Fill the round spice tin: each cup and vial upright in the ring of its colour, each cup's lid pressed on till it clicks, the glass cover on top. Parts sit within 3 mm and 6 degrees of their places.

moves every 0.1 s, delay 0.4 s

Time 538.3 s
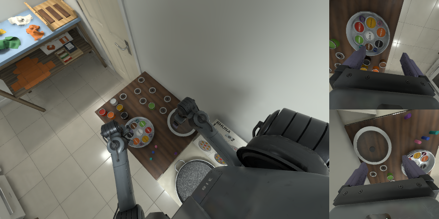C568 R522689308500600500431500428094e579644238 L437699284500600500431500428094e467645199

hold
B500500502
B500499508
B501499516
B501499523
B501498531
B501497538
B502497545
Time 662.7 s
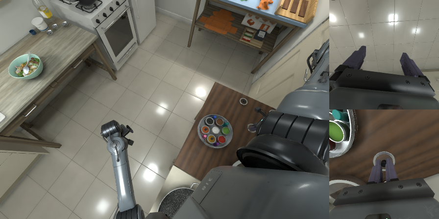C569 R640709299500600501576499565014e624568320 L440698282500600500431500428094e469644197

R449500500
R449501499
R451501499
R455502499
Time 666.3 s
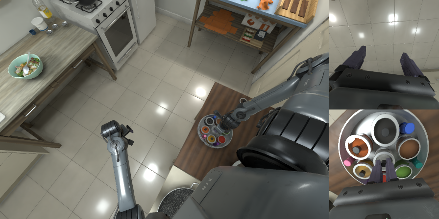C569 R589719299500600500576500565014e625583315 L440698282500600500431500428094e469644197

R500498500
R500488500
R503478503500500500506
R515479514
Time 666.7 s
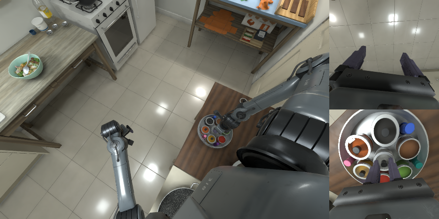C569 R589719299500600500576500565025e625583315 L440698282500600500431500428094e469644197

R528486525
R536493531
R538498534
R538500534
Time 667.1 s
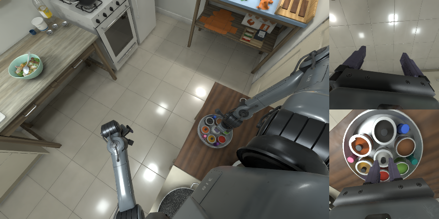C569 R590713300500600500576500565025e624578318 L440698282500600500431500428094e469644197

R539500534
R539500534
R539500535
R539500535
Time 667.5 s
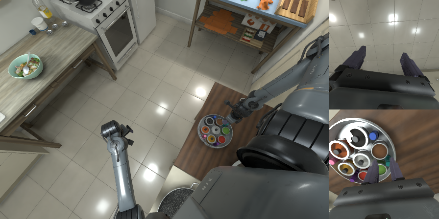C569 R605711314500600500576500565031e621567322 L440698282500600500431500428094e469644197

R538500534
R538500534
R538500534
R538500534
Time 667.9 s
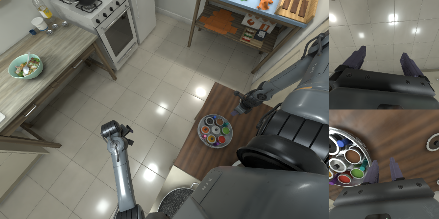C569 R623711329500600500576500565031e620565323 L440698282500600500431500428094e469644197

R538501534
R535509531
R530517526
R518523515
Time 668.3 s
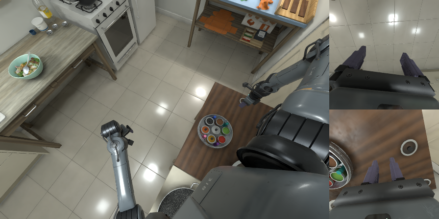C569 R640711344500600500576500565031e622569322 L440698282500600500431500428094e469644197

R507524507
R501516502
hold
R501500501
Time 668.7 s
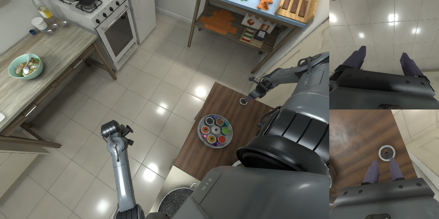C569 R654715356499600500576501565031e624583316 L440698282500600500431500428094e469644197

hold
R500502500
R501510500
R502518500
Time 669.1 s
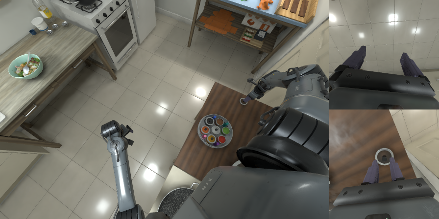C569 R655721357500600500576500565031e622595314 L440698282500600500431500428094e469644197

R500520499
R499514500500500500476
R499507501
R500503501
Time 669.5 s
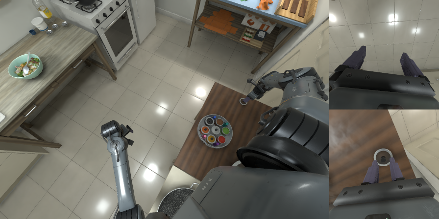C569 R655723357500600500576500565031e620598313 L440698283500600500431500428094e469644197

hold
hold
hold
hold
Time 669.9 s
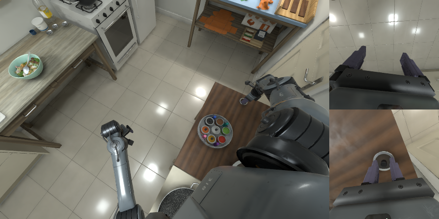C569 R655729357500600500576500565028e613610312 L440698282500600500431500428094e469644197

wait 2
R502488499
R501474498
R497465498
R489467491500500500500e519437512
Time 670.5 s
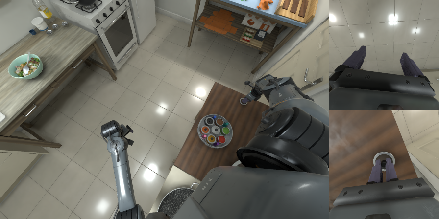C569 R655729357500600500576500565014e613610312 L440698282500600500431500428094e469644197

R483471483
R476478471
R470486461
R467493456
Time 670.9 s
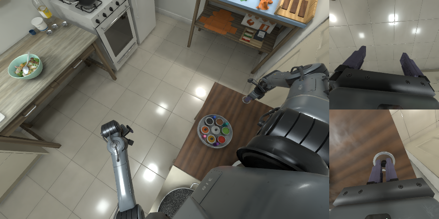C569 R653716355501600500576499565014e624586315 L440698282500600500431500428094e469644197

R467498456
R467500456
R466501457
R466500457
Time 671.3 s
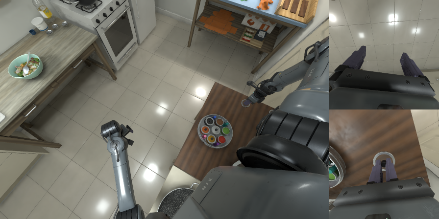C569 R641709340501600501576499565014e621567322 L440698282500600500431500428094e469644197

R466500457
R467500457
R467501457
R466501457
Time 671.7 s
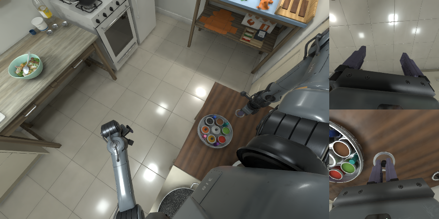C569 R626709321501600500576499565014e620564324 L440698282500600500431500428094e469644197

R466500457
R468501458
R470502462
R476505469
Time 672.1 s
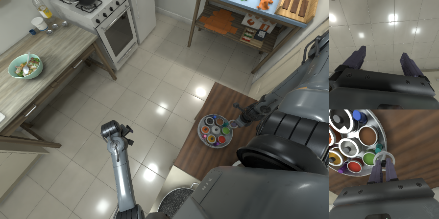C569 R614709304501600500576499565014e621565323 L440698282500600500431500428094e469644197

R484506479
R492503490
hold
R500500500
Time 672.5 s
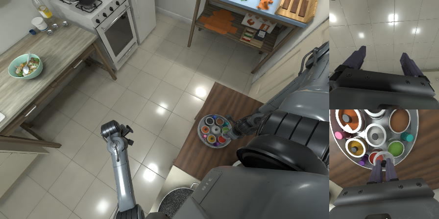C569 R600710287500600500576499565014e624573319 L440698282500600500431500428094e469644197

hold
R501503500
R501509500
R500514500
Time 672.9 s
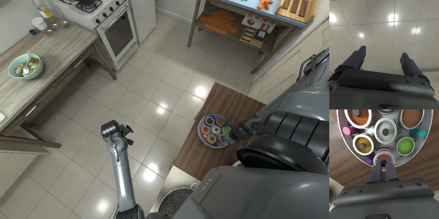C569 R597711283500600500576500565014e626577316 L440698283500600500431500428094e469644197

R500513500
R500509501
hold
hold
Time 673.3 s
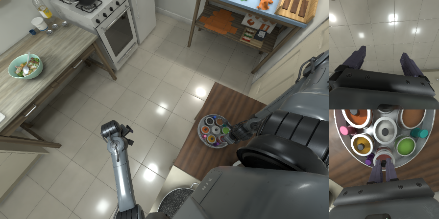C569 R597715283500600500576500565014e627580314 L440698282500600500431500428094e469644197

R500501499
R501503499
R500504499
R500504500
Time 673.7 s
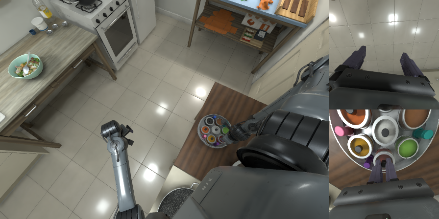C569 R597717283500600500576500565014e628582313 L440698282500600500431500428094e469644197

R500508500500500500500
R501511500
R500507499
hold
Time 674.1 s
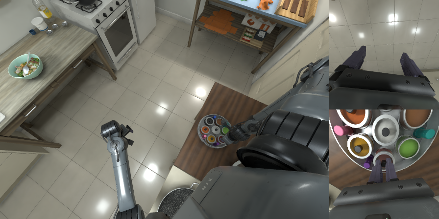C569 R597718283500600500576500565014e628583312 L440698283500600500431500428094e469644197

hold
R500503500
R500501500500500500512
hold
hold
